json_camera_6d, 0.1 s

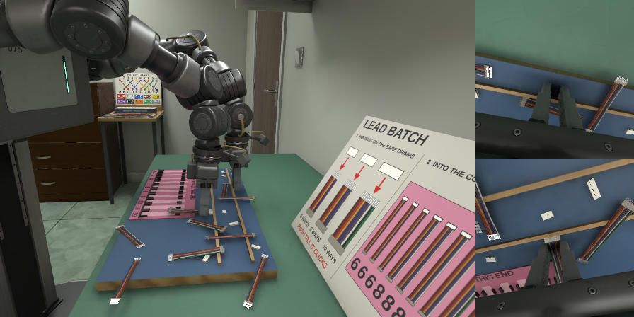R -82 119 673, -10 96 27, 13 28 -95, 17. L -4 80 822, -1 96 28, 13 28 -95, 13. Camera 339, 2 -96 -28
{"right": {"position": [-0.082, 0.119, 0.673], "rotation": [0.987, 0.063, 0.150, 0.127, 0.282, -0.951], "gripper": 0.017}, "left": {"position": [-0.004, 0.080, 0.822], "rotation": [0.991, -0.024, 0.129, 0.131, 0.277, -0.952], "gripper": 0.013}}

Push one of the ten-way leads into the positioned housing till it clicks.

{"right": {"position": [-0.074, 0.119, 0.674], "rotation": [0.987, 0.056, 0.148, 0.126, 0.283, -0.951], "gripper": 0.000}, "left": {"position": [-0.009, 0.088, 0.823], "rotation": [0.991, -0.016, 0.130, 0.130, 0.277, -0.952], "gripper": 0.013}}
